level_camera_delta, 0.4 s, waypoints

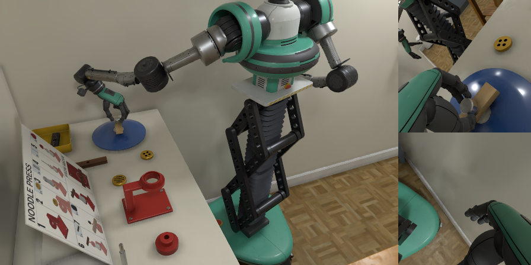R 358 891 1416, 27 91 -32, -59 42 69, 96, tips 15 -12 123, 21 106 124, 4 106 125, -13 107 122, -28 104 102. L -337 745 1138, 0 100 0, -100 0 3, 25, tips 15 -28 124, 23 -68 125, 6 -68 125, -10 -43 57, -22 -42 52. Base. Camera 1711, 1 58 81, 100 -1 0

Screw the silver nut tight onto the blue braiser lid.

R500500500 L502501497500404500511t500507500i500497500m500496500r500503507l501502506 B500500500
